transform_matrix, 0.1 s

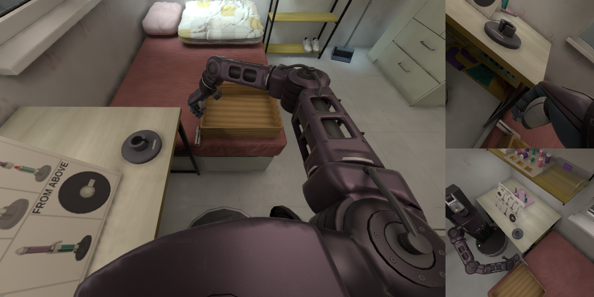R 550 -8 741, -12 -5 -99, 20 98 -8, 0, tips 12 37 103, 18 43 106, 3 41 105, -10 42 102, -23 44 92. Base. Camera 117 -15 1202, 49 -10 -87, -20 -98 0
matrix: -0.973 0.196 -0.118 0.550 0.203 0.978 -0.054 -0.008 0.105 -0.076 -0.992 0.741; gripper: 0.000; thumb: 0.012 0.037 0.103; index: 0.018 0.043 0.106; middle: 0.003 0.041 0.105; ring: -0.010 0.042 0.102; little: -0.023 0.044 0.092
base: 0.000 0.000 0.000

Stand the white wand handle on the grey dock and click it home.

matrix: -0.973 0.196 -0.118 0.550 0.203 0.978 -0.053 -0.007 0.105 -0.076 -0.992 0.720; thumb: 0.011 0.038 0.102; index: 0.018 0.040 0.105; middle: 0.004 0.040 0.105; ring: -0.010 0.043 0.102; little: -0.023 0.045 0.092
